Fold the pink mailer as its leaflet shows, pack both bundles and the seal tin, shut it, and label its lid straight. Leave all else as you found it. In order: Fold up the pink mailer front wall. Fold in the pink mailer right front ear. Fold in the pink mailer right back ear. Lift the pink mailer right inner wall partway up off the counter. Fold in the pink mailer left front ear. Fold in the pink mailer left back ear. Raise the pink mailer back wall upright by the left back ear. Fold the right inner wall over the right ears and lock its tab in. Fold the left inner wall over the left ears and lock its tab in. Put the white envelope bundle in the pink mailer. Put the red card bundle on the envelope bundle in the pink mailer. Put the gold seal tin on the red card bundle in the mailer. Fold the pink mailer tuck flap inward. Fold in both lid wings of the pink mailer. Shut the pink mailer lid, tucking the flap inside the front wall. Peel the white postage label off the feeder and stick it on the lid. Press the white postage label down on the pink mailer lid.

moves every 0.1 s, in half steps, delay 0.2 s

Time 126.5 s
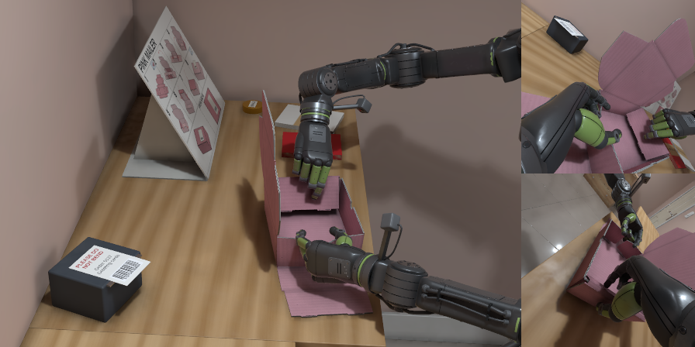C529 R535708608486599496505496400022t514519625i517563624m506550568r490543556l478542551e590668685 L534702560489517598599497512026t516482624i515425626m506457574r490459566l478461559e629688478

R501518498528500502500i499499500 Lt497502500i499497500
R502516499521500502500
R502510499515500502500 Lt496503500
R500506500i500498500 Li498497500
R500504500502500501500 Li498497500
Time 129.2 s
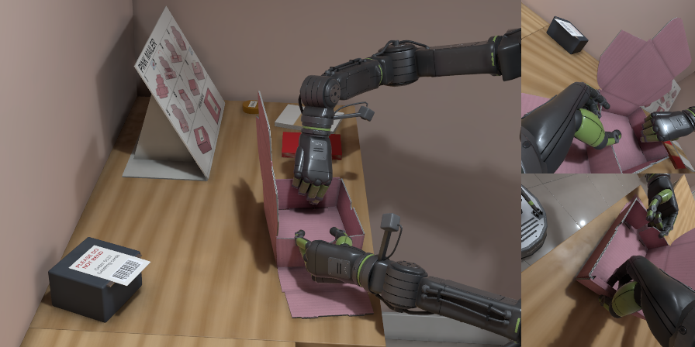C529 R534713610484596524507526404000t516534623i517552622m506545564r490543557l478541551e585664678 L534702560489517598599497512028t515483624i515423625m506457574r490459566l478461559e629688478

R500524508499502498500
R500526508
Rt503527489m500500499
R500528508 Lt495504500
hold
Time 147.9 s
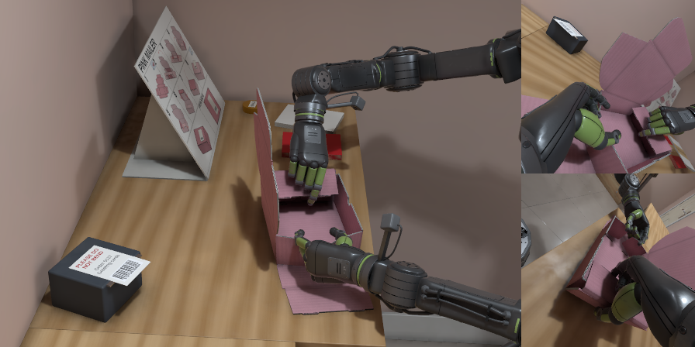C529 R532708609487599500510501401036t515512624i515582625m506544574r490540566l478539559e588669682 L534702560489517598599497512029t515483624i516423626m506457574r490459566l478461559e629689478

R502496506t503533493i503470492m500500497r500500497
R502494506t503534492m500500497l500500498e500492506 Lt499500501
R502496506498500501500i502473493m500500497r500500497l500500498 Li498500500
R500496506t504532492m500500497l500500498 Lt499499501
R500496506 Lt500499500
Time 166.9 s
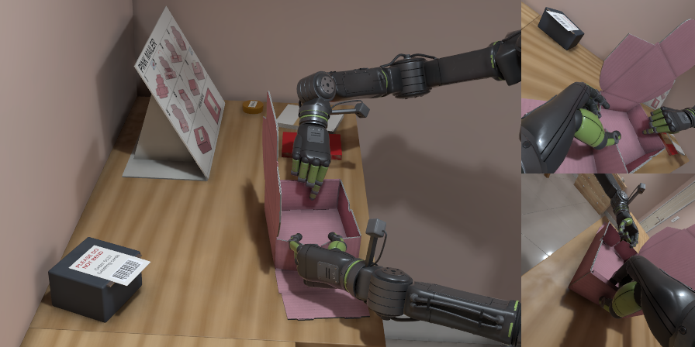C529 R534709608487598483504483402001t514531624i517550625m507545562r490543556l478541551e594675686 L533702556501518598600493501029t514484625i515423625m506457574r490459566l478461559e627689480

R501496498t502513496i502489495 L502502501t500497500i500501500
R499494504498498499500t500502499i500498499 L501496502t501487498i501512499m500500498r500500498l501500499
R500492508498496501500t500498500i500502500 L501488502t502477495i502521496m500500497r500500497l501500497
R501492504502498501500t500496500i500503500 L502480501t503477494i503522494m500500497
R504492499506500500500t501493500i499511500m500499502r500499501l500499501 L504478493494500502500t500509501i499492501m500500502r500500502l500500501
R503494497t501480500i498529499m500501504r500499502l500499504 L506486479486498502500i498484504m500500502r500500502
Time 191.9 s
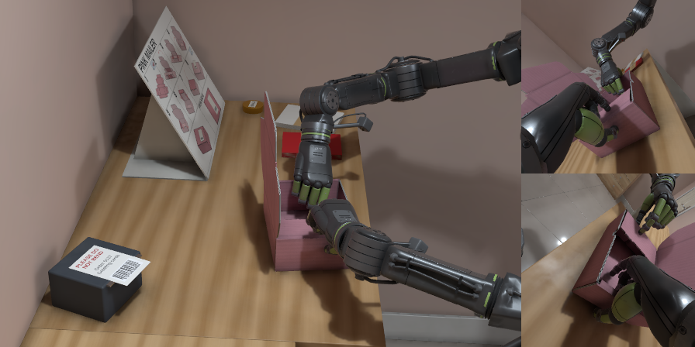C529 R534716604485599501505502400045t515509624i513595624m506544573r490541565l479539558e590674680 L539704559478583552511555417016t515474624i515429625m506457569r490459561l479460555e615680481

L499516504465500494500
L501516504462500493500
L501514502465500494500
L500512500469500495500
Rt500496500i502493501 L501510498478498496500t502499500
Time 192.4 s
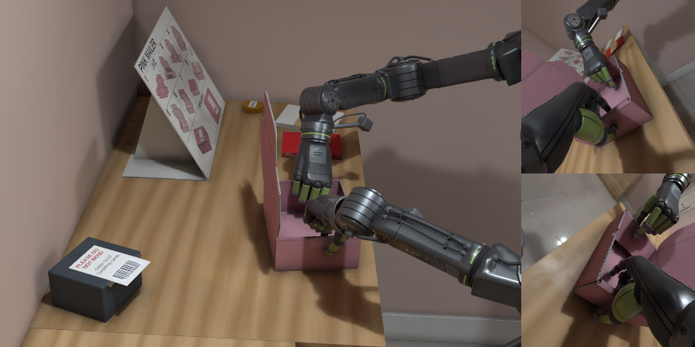C529 R534716604485599501505501400045t515509624i513595624m506544573r490541565l479539558e590674680 L539707559483596522513524404012t515472623i515431624m506457570r490459562l478460556e608671482

R502522506
hold
L501506496498500499500t500499500
hold
hold
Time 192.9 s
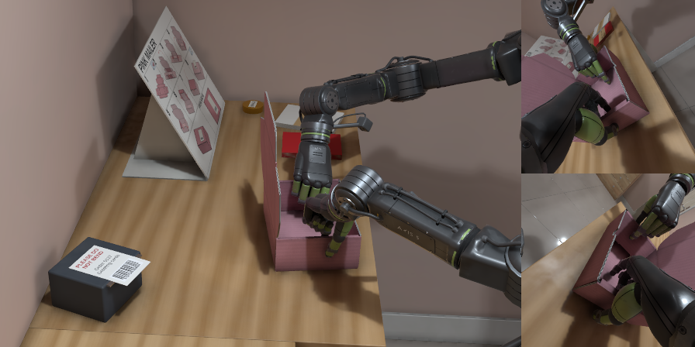C529 R534716604485599500505501400049t515505624i513595624m506544573r490541565l479539558e590674680 L539708559484598507513510401012t516471624i515431625m506457570r490459562l478460556e604667484

L501506496495500497500
L499508496491502499500
L499508496493502498500
hold
hold
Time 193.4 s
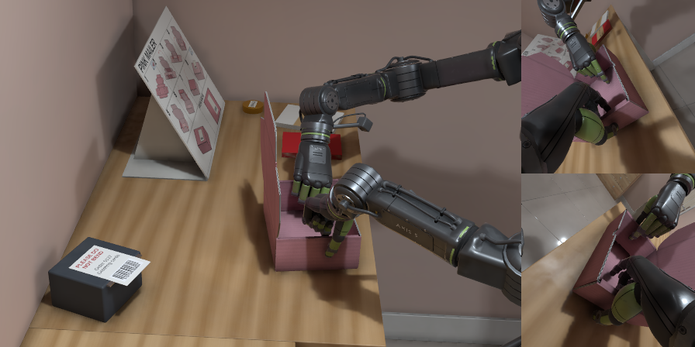C529 R534716604485599500505501400049t515505624i513595624m506544573r490541565l479539558e590674680 L539708559485599504513506401011t516470624i515431625m506457570r490459562l478460556e603666485

L500500500500500500500
hold
L499500498t500496499i501505499
Lt500495499
L500500500500500500500
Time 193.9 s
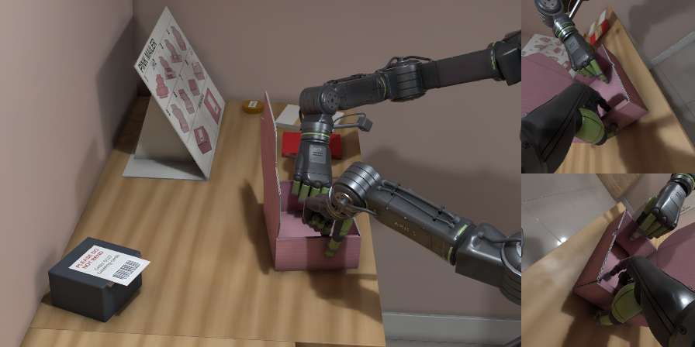C529 R534716604485599500505501400049t515505624i513595624m506544573r490541565l479539558e590674680 L539708559485599504512506401012t516471624i515432625m506457570r490459562l478460556e603666485

Li500506499
Lt500494499i501507499
Lt500492498i501508499m500500499r500500499
Lt500491498i501509499l501500499
L499500498498500499500t500496499i500504499
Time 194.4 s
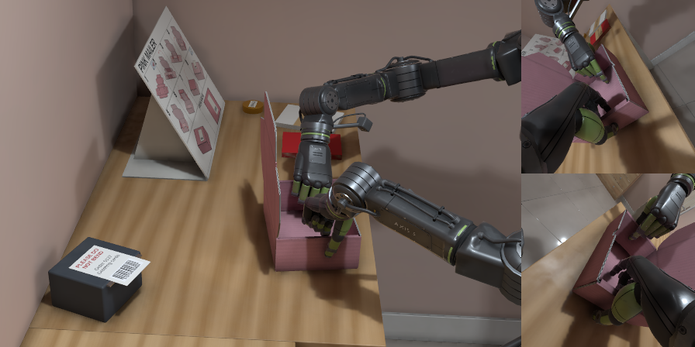C529 R534716604485599500505501400049t515505624i513595624m506544573r490541565l479539558e590674680 L539708559485599504512506401010t516470624i515433624m506457570r490459562l478460556e603666485

Rt500503500i502492502 L501504496496500499500t500501500i500499500m500500501r500500501l500500501
L501504498496498499500t500504500i500496500r500500501l499500501
Rt500499500i502493502
Rt500498500
hold
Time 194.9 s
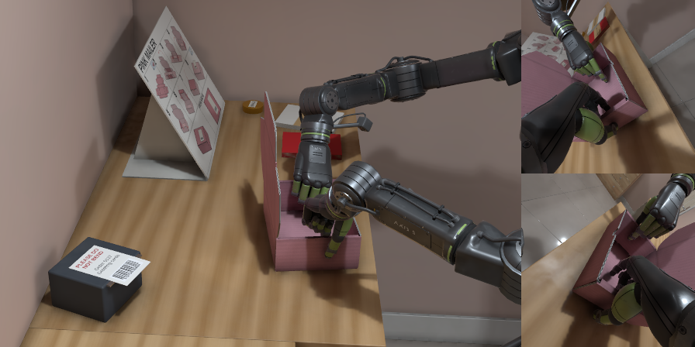C529 R534716604485599500505501400047t515507624i513595624m506544573r490541565l479539558e590674680 L539708559485599502513504401011t516470624i515431625m507457570r490459562l478460556e603666485

Rt500502500i502491501 L499502498t499501501i499499500m500500503r500500503l501501502
Rt500499500i502494501m500500501r500500501l500500501 Lt499498501m500500505r500501504l501501503
Ri502492501 Li500499500
Ri502491502m500500501 Lt500495500i500499500
Ri503490502 Lt500495500
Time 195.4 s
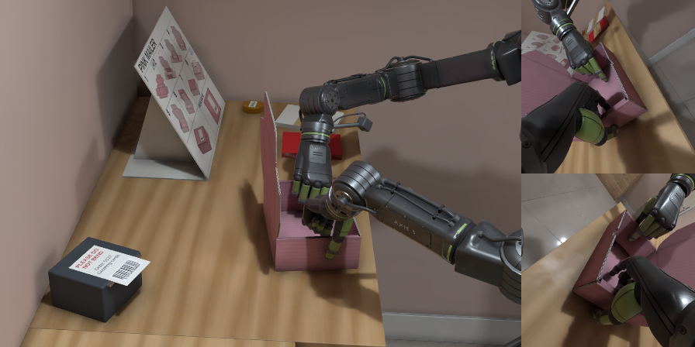C529 R534716604485599500505501400048t515506624i513595624m506544573r490541565l479539559e590674680 L539709558486599502513504401016t515473624i515427625m507457572r490460565l479461558e603666485

Ri503489502
Ri503488502 Lt500496500i500499500
Ri503487502 Lt500494498i501507499m500499501
Ri504487501 Li501508499m500499499r500499498l500500499
Ri504486501 Li501509499m500500498l500500498
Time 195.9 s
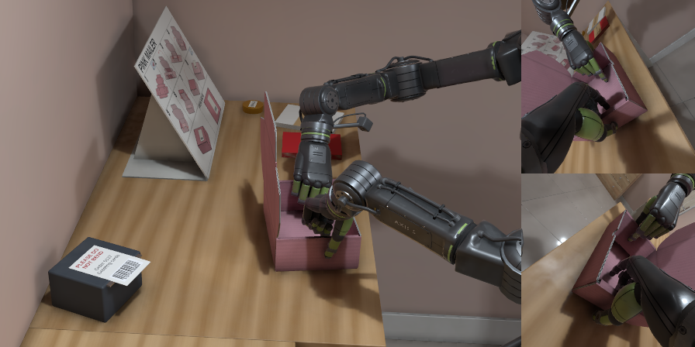C529 R534716604485599500505501400049t515505624i514594625m506544574r490541566l478539559e590674680 L539708558485599502513504401012t515467625i515425625m507457573r490460566l479461559e603666485

Ri504486501 Lt501494498r500500497
Ri503485501 Lt501492498i501508499m500500498r500500498l500499498
Ri503484501 L500502500t501491497i501508499r499500498
Lt501490497i501509498m500500498r499499498l500499498
Ri503483501 Lt501489497i501510498
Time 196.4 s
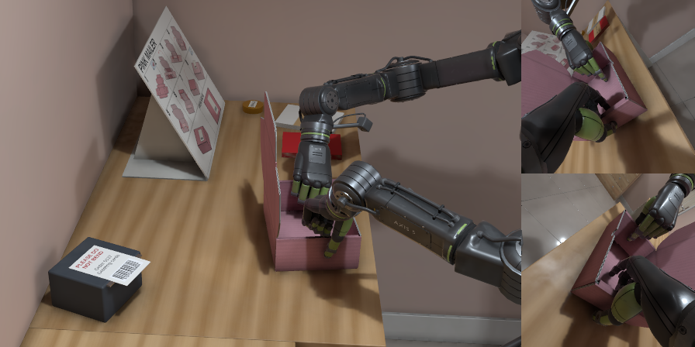C529 R534716603485599500505501400049t515504624i515593625m506544574r490541566l478539559e590674679 L539709558486599501513503401009t515466624i515428625m507456571r491460563l478461557e603666485

Lt501489497i501511498m500500499r500499498
Ri503482501 Lt501488496i501511498m500500499l501500499
Ri504482501 Lt501486495i501512497m500500499
Ri504481501 Lt501485495i501512497m500500499r500500499
Lt502484495i502513497m500500499l500500499
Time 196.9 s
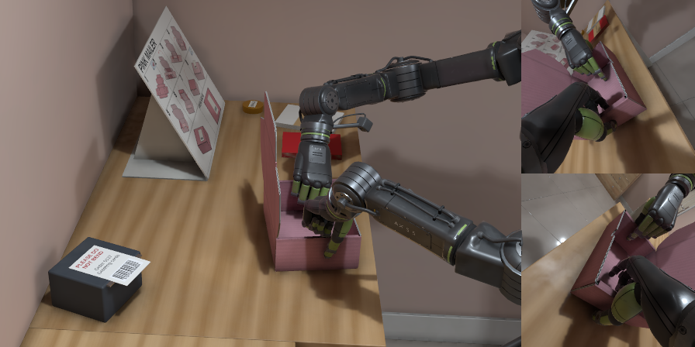C529 R534716603485599500505501400049t515504624i515592625m506544574r490541566l478539559e590674679 L539709558486599501513503401005t516463623i515432625m507456569r490459561l478460555e603666485

Ri503481500 Lt502483494i502514496m500500499r500500499
Ri503480500 Lm500500499
L500500508t501492497i501507498
Ri503480500 L500498513498500499500t500501500i500499500m500500501l500500501
L499500517489500499500t500503500i500497500m500500501r500500501
Ri503482500 L497504518483500499500t500504500i500495500
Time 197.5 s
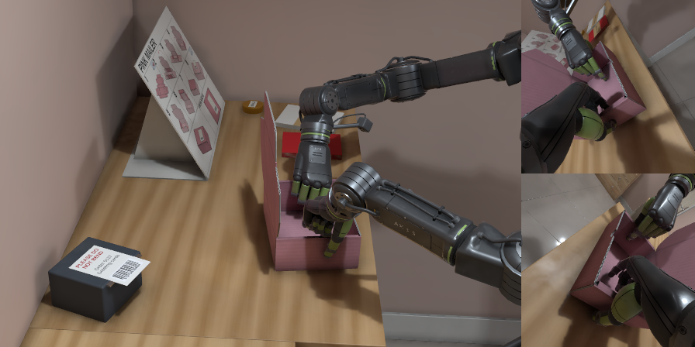C529 R534716603485599500505501400048t515504624i515590625m506544574r490541566l478539559e590674679 L539709558486599501513503401004t515463624i515432624m507456567r490459559l478460554e603666485

Ri503486500 L498510513478500496500
Ri502489500 L499514511474500496500
R505524509i502493500 L499516509474500496500
Rt499501500i501497501 L498516507476500497500t501496499
Ri501500501 L499512504482500497500
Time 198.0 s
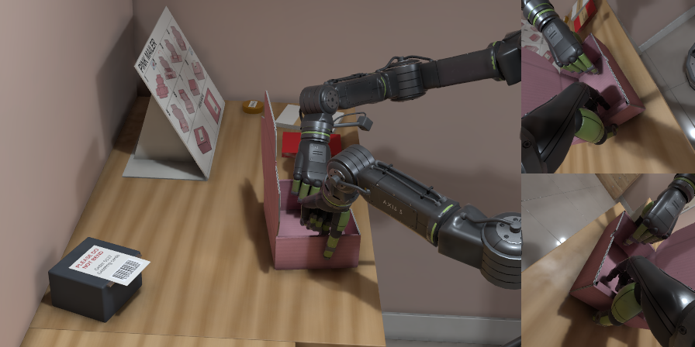C529 R534716604485599500505501400042t515504624i516578625m506544574r490541566l478539559e590674680 L538711561488598482513484402015t515471624i515426625m507456568r490459560l478460555e597663491

R504524507t500502500i501502501 L501508502489500499500t501494498
Ri501504501 Lt501493498i500502500
R504522505i501505501
Ri501507501 Lt501493499
Rt500499500i501508500 Lt500498500m499500506r500501505l501501504
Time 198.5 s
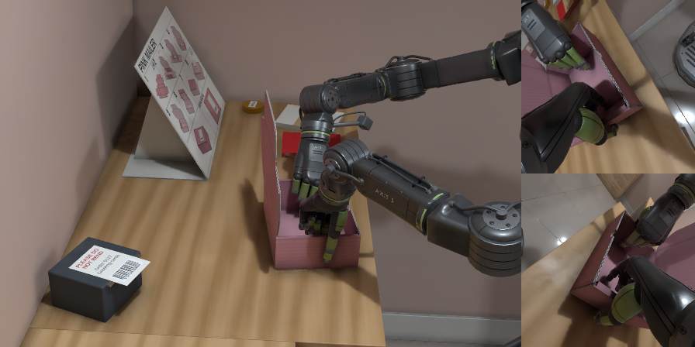C529 R534716604485599501505502400042t515505624i516580626m506544574r490541566l478539559e590673680 L538713561490595471513472405014t515471624i515427625m507456568r490459560l478460555e593661496

Ri500510500 Lt501495499i501504500m500500503r500501503l501501502
R503522503i500511500 Lt501496499m500500499r500500499l501500499
Ri500513500 Lt501492498i501506500
Ri500514499 Lt502482495i502515497m500500497
R504520499i500515499 L501500498t503471489i503525492m500500497r500499498l500499498
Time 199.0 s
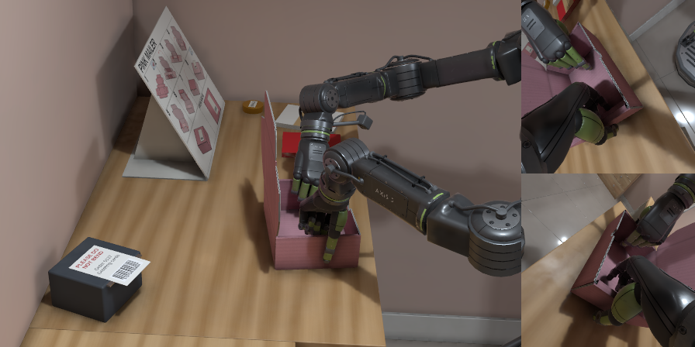C529 R534716605485599501505502400043t515505624i516582626m506544574r490541566l478539559e590673680 L538713561489595471513472405014t515471624i516428625m506456569r490459562l479460556e593661496

Ri500515499 L501500496t503470488i503525492m500500497r500499497
Ri500516498 L503500495t503469487i503526491m500500497l500499498
Ri500515498 L503500495r500499497l500499498
Ri500514498 L503498495i503522492m500499498
L502498493t504472488i503518493l500500498
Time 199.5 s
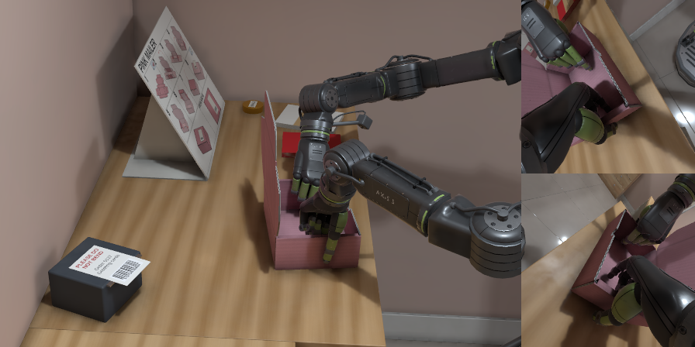C529 R534716605485599502505502400047t515504624i515589625m506544574r490541566l478539559e590673680 L538713560489595471513473405007t515467623i516435624m506456565r490458558l478459553e594661495

L502498493500500500500t504472488i503516494m500500498r499499499l500500499
Ri501507499 L502498493
Ri501503500
R504516499i502498501
R504516501i502494502 L502500499504500501500
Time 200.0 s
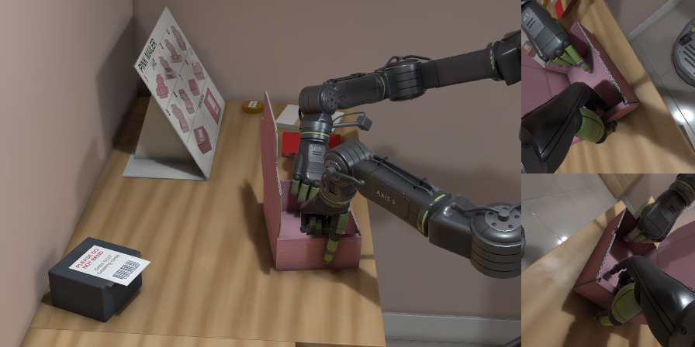C529 R534716605485599502505502400053t515504624i514600624m506544574r490541566l478539559e590673680 L539713558490595470512471405003t516465623i516440623m506454563r490457556l478458551e594661494

R505518503i502492502 L500500500506500500500
Ri503489502 L499498498506500500500
R505520503i503487502 Li502513495
Ri503485502
Ri503484502
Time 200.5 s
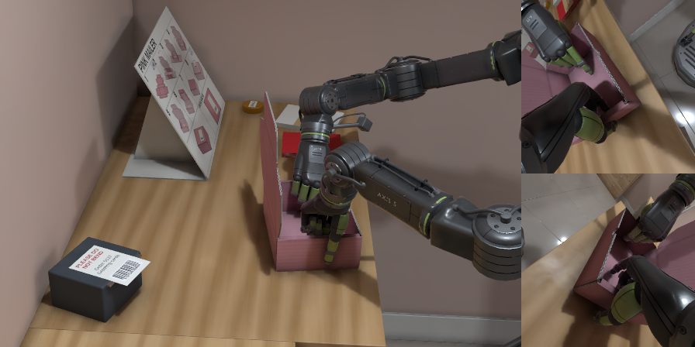C529 R534717604485599501505502400053t515504624i513600624m506544574r490541566l478539559e590674680 L539713558490595472512473404003t516465623i517441623m506453563r489457556l478458551e595661494

Ri504482502
R504522507i504481502 L501498498504498501500
Ri504479502 L503498497509498501500
Ri504478502 L503496495511498501500
Ri504476502 Lt503473487m500502499
Ri504475502 L503496495m500502499
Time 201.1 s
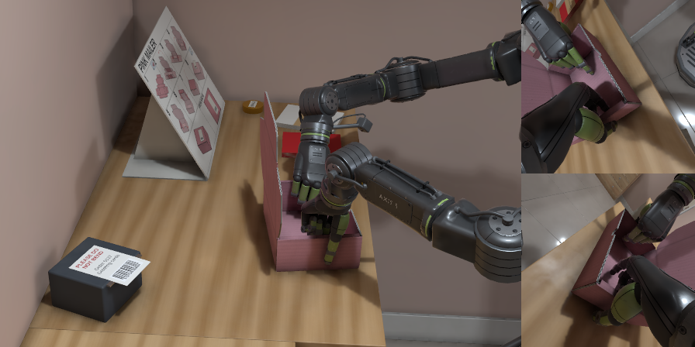C529 R534717604485599500505501400052t515504624i514598624m506544574r490541566l478539559e590674680 L539713558489596474513476404003t516465623i517442622m506453564r489457556l478458551e595662493

Ri504474501 Lt503472487i501511496
Ri504474501
Rt501501500i504475500 Lm500502500
Li502511495
R504524511
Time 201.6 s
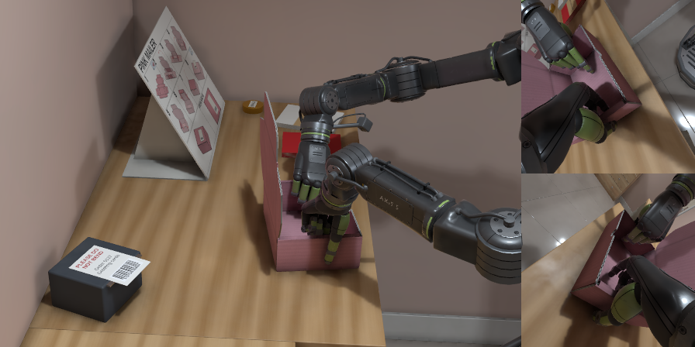C529 R534716603485599499505500400048t515504624i515590625m506544574r490541566l478539559e590674680 L539713558489596475513476404003t516465623i516441623m506452564r489456556l478458551e596662492

hold
Rt499500500i502482499 L501498496506498500500
L502496493511498503500i502511496
Ri501486500 L501494491516498504500
R503524510i500489500
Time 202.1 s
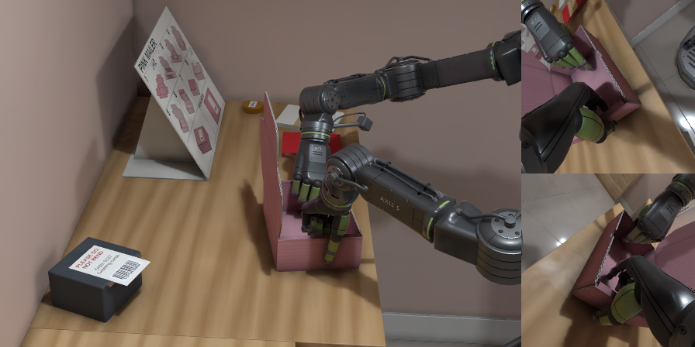C529 R534716603485599500505501400044t515505624i517583626m506544574r490541566l478539559e590674680 L539713558489597476513478403003t516465623i516442622m506452564r489456556l478458551e596662492

R503522510i500492500 L501496491m500502500
Ri500494500
Ri500496500
Ri500497501 Lt504472486
Ri500498501
Ri500499501
R502522506i500500501
R502520506i500501500 Lt502479492i501507498m500502500
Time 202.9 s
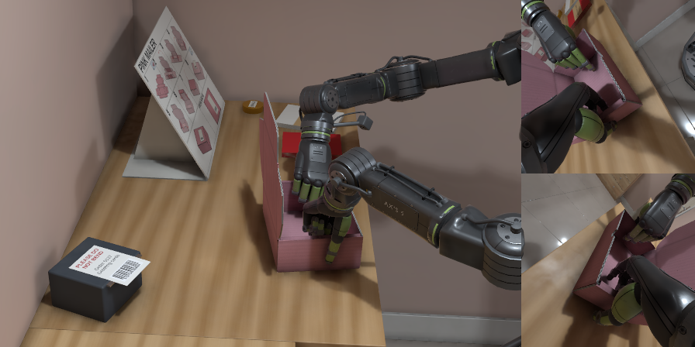C529 R535716604485599501505501400044t515505624i516583626m506544574r490541566l478539559e590674680 L539712558488597480513482403004t516465623i517442622m506451565r489456556l478458551e598663490

Ri500502500 L499496498504498499500t500494498i500502499m500500501
L500494500504496499500t500501500i500499500
Ri500503500 L502490499511498501500t500502500i500498500
Ri500504500 L501486498518500503500
Ri500505499 L501484496522500504500m500500499
Ri500505499 L500482494526498504500t500502500i500502500m500501500r500500501l500500501
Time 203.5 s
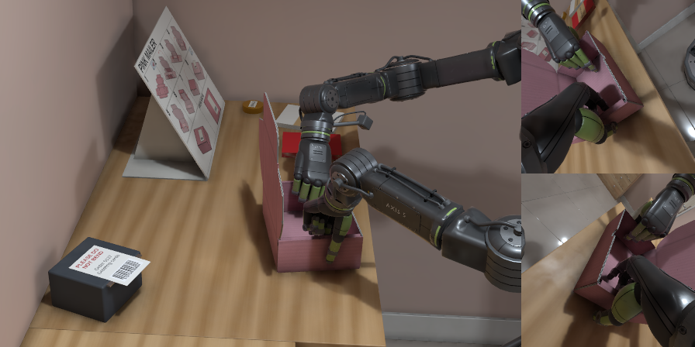C529 R535716604485599501505502400045t515504624i515585626m506544574r490541566l478539559e590673680 L539711558488598485514486402008t516468624i517440623m506450567r489457556l478458551e598663489

Ri500506499 L503488495524500503500e524508476
Ri500506500 L501492498520500502500
Lt500502500i499497501m500501501r500500502l500500501
Ri500507500 Li499495502m500503504r501503504l501502505
Ri500508500 L500498500t500502500i499494502m500504506r500501504l501501503
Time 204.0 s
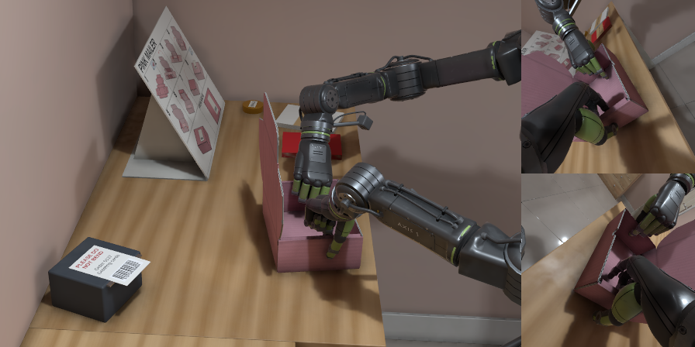C529 R534716604485599501505502400045t515504624i515586625m506544574r490541566l478539559e590673680 L539708558485599504515506401009t516470624i517442623m506451567r489457557l477458552e604666484

R502520501 Lr500503504l502503504
Ri500509500 Li499497501m500502503r500502503l501501503
Lt499500501m500501503r500501505l501501504
Ri500510500r499499501 Lt500497501i500503501
Ri500510500 L502504499i500505500
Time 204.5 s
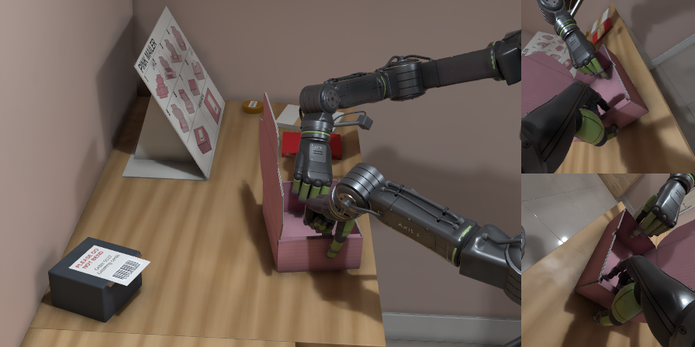C529 R534716605485599501505502400046t515504624i515587625m506544574r490541566l478539559e590673680 L539708558485599504515507401012t515472624i515435625m506456572r490460563l479461558e604666484

Ri500511500 Lt500495500i501506500
Lt500495500i501507500
Ri500512499 Lt500499500
R500520500i500513498 Li501506500m500500501
Li501507499
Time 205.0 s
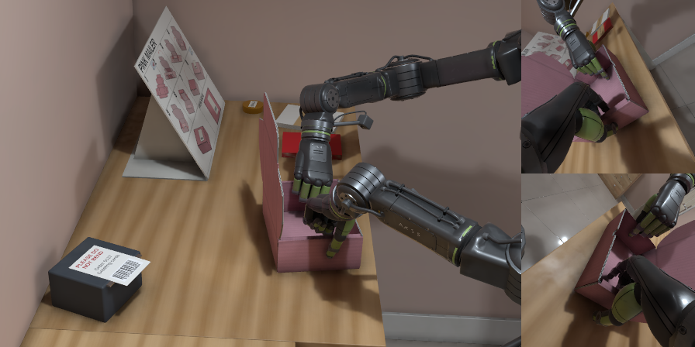C529 R535716605485599502505502400045t515504624i515586626m506544574r490540566l478539559e590673680 L539708558485599504515507401005t515469625i516442626m506456573r490460566l479461560e604666484

Ri500512498r501499500 Lt500490498i501508497r500500499l500500499
R502518501i501509499 Lt502478493i503518492m500500498r500500497l500500498
Ri501507499 Lt503468487i505527485m500500497l501500497
R504518501i501504500r500499501 Lt504468486i505528484m500500497r500500497
Ri501502500 Lt503468486i503529484m500500497r500500497l501499497
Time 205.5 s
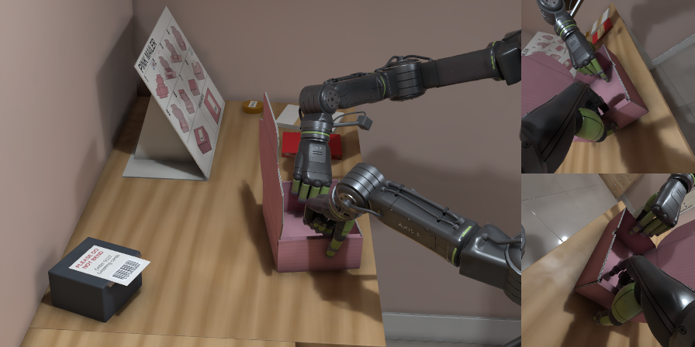C529 R534716605485599502505503400050t515504624i514595625m506544574r490540566l478539559e589673680 L539708558485599504515507401001t515467625i519446626m506456572r490460564l479461558e604666484

R505518503i502500500 Lm500500497r500500497
Ri502498500 L500504500504500501500t504474489i505524488m500500497r500500497l500500498
Ri502497501r500500501 L501510498509500501500t504477491i504521490m500500497r500500497l500500498
R503520503i502496501 L501516498511500503500t503479492i503519491m500500497l500500498
Ri503495501 L501520498511500501500t503481493i503518492m500500497r500499498l500499498
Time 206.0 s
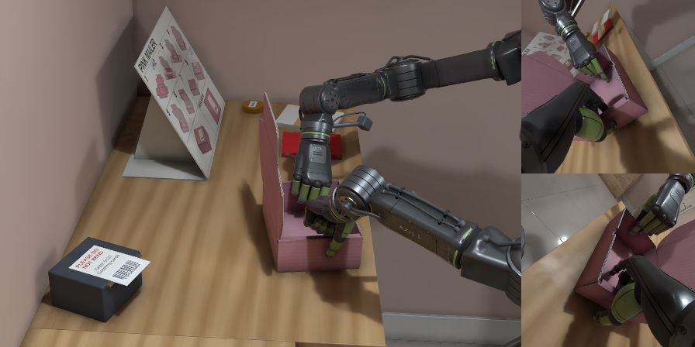C529 R534716604485599502505502400050t515504624i514596624m506544574r490540566l478539559e590673680 L539708558485599506515509402000t515465624i517447625m506456567r490460560l479461555e605666483

Ri503493501 L500526500508500500500t503482494i503517493r500499498l500499498
Ri503492501r500500499 L501528502t503484495m500499498
R503522503i503491502 L503530503501502498500t501484495r500499499l500499499
Ri503491502 L503530503i498517493
Ri503490502 L503532503t502484495i498516493r499499499l500499499
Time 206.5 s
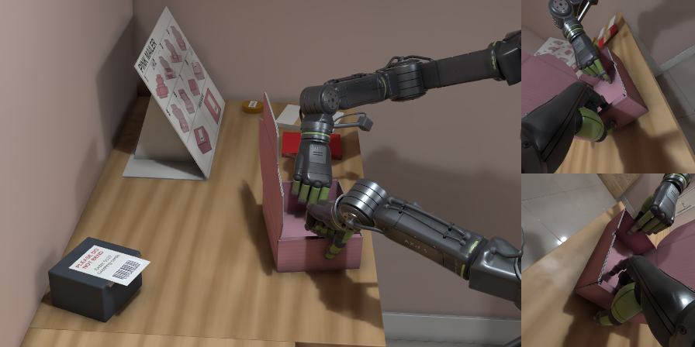C529 R534716604485599501505502400050t515504624i514595624m506544574r490540566l478539559e590674680 L539709558483598514516517403000t515464624i521446626m506455563r490459557l478459552e607669482

Ri503489501 L501536504r499499499
R502524506i504489501 L501536502t503484495r500498499
Ri504488501 L501536502i503515494
Ri504488501 L501538502r500499500
R500526508i504487501
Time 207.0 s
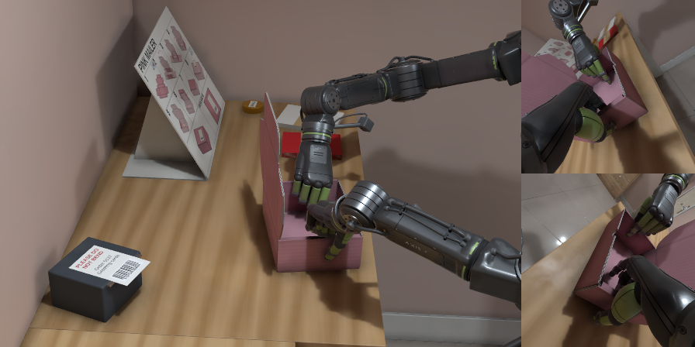C529 R534716604484599501505501400049t515504624i514593625m506544574r490540566l478539559e590674679 L539710558483597515515517403000t514466624i516447625m506454561r490457556l478458551e607670482

Ri505486501
hold
Ri505486501
Ri504485501
hold
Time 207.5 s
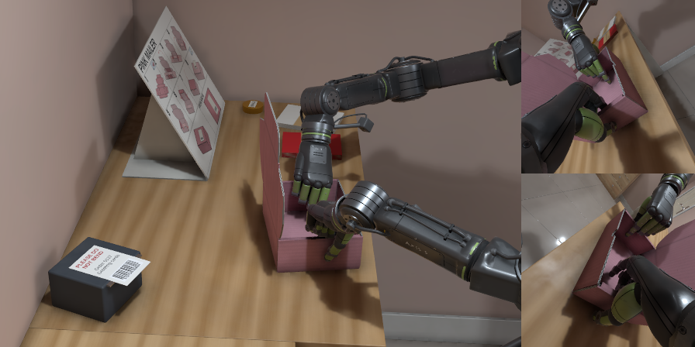C529 R534716603484599500505501400048t515504624i514592625m506544574r490540566l478539559e590674679 L539710558482597514515517403000t514466624i519448625m506454561r490457556l478458551e607670482

R503524510t500495500i504489502 Lt502487496i500512495
R502510506t501485499i506498503 L500518500t501495499i500504499m500500501
R501492502t501485499i506501503 L500500500t500501500i500499500
R500472500t500489499i505503501 L500490500499500498500t500503500i501497500
R502448501i503508498 L501482498t500505500i500496500
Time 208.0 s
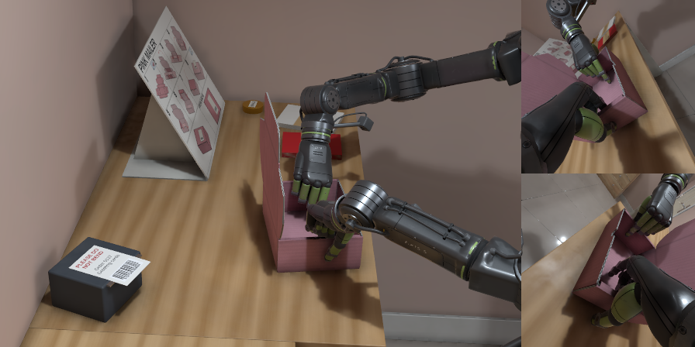C529 R534716604485599502504502400058t515495624i517592627m506544574r490540566l478539559e590674679 L539710558483598514515516402002t513467624i518447626m506454561r490457556l478458551e607670482

R506424505i497510497 L505470490t501515500i499480500m500501504r500500503l500501501
R505414511i495512496 L509460487t501515500i498479500m500501506r500501504l501502505
R500436521502486499500 L507448483t501509500i498485499m500502508r500502507l500502504
R495468533504472499500 L506440477t501502500m500502508r500501504l501502504
R492484536504466499500 L517442461503488497500i499499500m500501505r500500503l501501505
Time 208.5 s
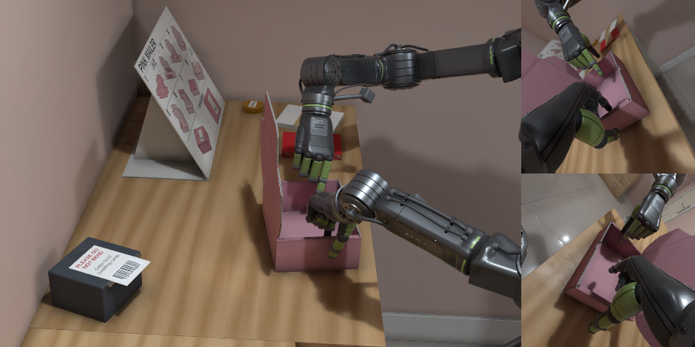C529 R534699605485599504506505400070t515488623i517602625m506544574r490540566l478539559e587667680 L540703556484598514515516403026t514482624i517427626m506455567r490458559l478460554e608667481

R493484538501464498500 L531450443505476494500i499500500m500500503r500500502
R497484537501462498500 L540454431506472494500r500500502
R497484537502464499500 L542454431508470491500m500500501e564468449
R494484535504464499500 L540456433506470492500r500501501e567464452
R493484538504464499500 L539456436506470492500r500501501
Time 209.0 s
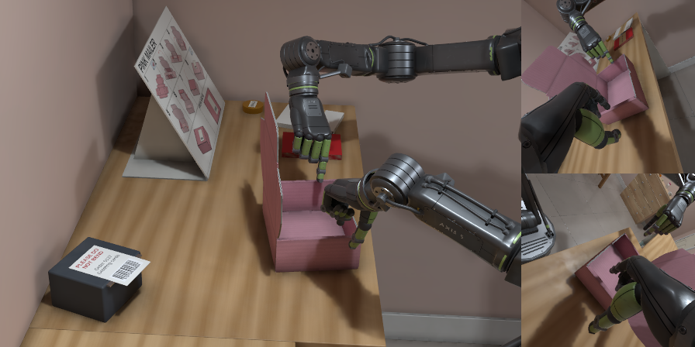C529 R532694615486599501539507408070t515488623i515602625m506544574r490540566l478539559e584662678 L546689541485598515533519407026t515482625i515425625m506456573r490458564l479461559e617661470

R495486537504466499500 L538454434506470492500
R495484537504466499500 L537456436506472494500r500501501
R495484537504464499500e485470479 L526470461505482496500
R495486537504464499500e486464481
R493486538504464499500e488460483
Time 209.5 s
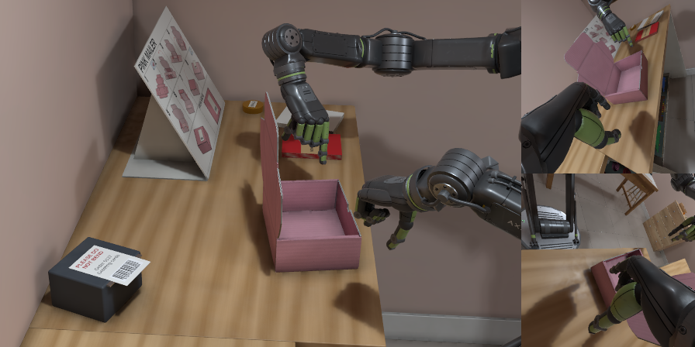C529 R530690625487599499567508427070t515488623i515602625m506544574r490540566l478539559e581656674 L556677523487598517558521421026t515482625i515425625m506457574r490460566l479461559e637651459

R493486540502464499500e489460485
R493484540502464499500e490462480
R497484537504464499500e489454478
R496486535504464499500e492440475 Le500500500
R495486537501464498500e495432470
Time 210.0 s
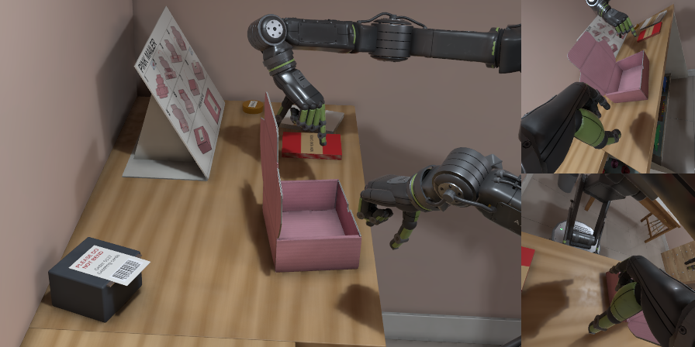C529 R528687636489599497589508454070t515488623i515602625m506544574r490540566l478539559e578646670 L556677523487598517559521422026t515482625i515425625m506457574r490460566l479461559e639650458

R495484537501466498500e495438462
R495484537504468499500e496450459
R497490526504478499500e498470467
L502498501
R503502503500498500500
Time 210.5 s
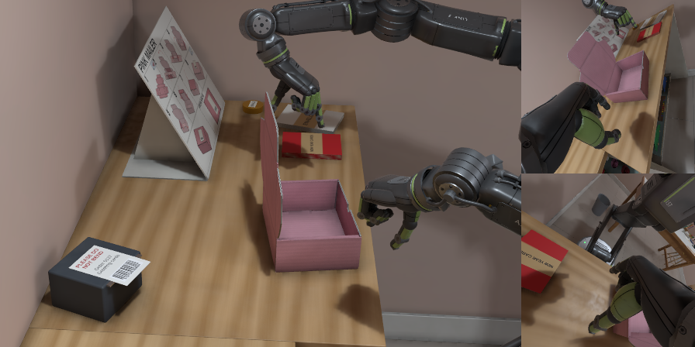C529 R526682645492600497598508484070t515488623i515602625m506544574r490540566l478539559e577630662 L556677523487598517559521422026t515482625i515425625m506457574r490460566l479461559e639650458

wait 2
R503498503
hold
R503498503
L502496501
R505498503
